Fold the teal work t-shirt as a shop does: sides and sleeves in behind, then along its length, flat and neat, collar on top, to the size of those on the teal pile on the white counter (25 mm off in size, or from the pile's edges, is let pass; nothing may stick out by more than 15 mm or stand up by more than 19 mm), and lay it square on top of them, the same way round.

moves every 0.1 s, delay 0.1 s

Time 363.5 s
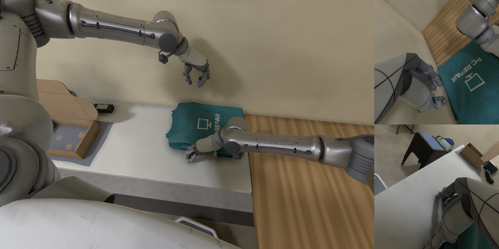C553 R519673332499600500400499496104t509490633i525609636m506614635r489613631e612590292 L509608387497599516401495510021t515468634i525431635m507431635r489430631e408536348 E520553

R501500504
Rm500497501
hold
Rt500501500
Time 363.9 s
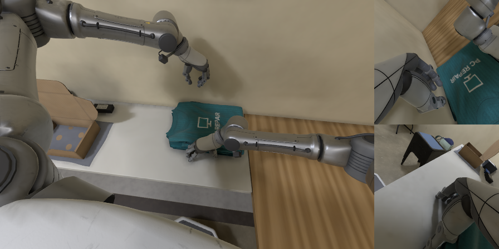C553 R519673333499600500400499496104t509489633i525609636m506613635r489614632e612590292 L509608387497599516401495510021t515468634i525431635m507431635r489430631e408536348 E520553

Rr498499500
hold
R501501501
R501501503
R501500504m499497500r500500499
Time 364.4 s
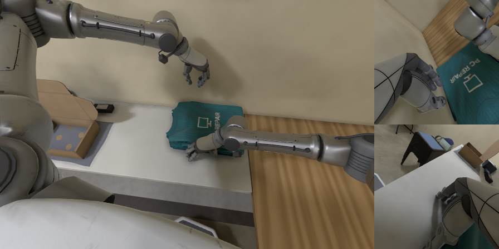C553 R519673334499600500400499496104t509490633i525609636m507613635r488613632e612590293 L509608387497599516401495510021t515468634i525431635m507431635r489430631e408536348 E520553

R501500503
R501500503m499497500
R500500504m499497501
R500500504t500501500
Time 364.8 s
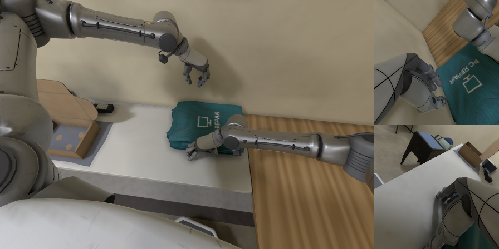C553 R519673335499600500400499496104t509489633i525609636m507612635r489613631e611589293 L509608387497599516401495510021t515468634i525431635m507431635r489430631e408536348 E520553

R500500504t500502500
Rt500503500r498501501
Rm499498501
Rt501505501r497501501
hold
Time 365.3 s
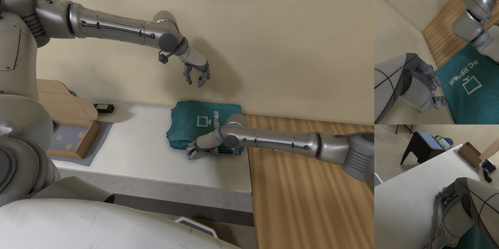C553 R519673336499600500400499496102t509492633i525609636m506612636r490613632e611589293 L509608387497599516401495510021t515468634i525431635m507431635r489430631e408536348 E520553

R500501502
Rm500499500r496500500
hold
Rm499500500
hold
Rr495500500
Rt500501500m500500501
hold
hold
Rm500501500r495500500
hold
hold
Rm501501500
hold
hold
hold
Rm501501500r494499500
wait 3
Rm501501501
